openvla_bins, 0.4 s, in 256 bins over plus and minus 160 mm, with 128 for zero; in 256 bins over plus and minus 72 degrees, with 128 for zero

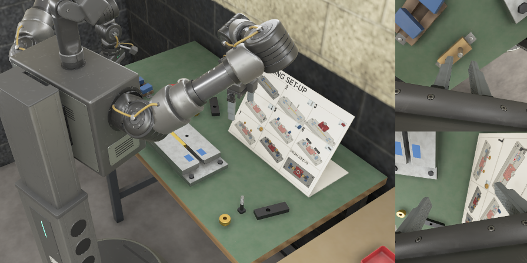R 139 -79 1614, 1 77 64, 55 -54 64, 110. L -312 -197 1915, 1 77 63, -34 60 -72, 28. Base. Camera 1163, -1 -77 -64

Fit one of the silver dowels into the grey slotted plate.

128 128 128 128 128 128 255 128 149 147 128 128 128 66 128 128 128
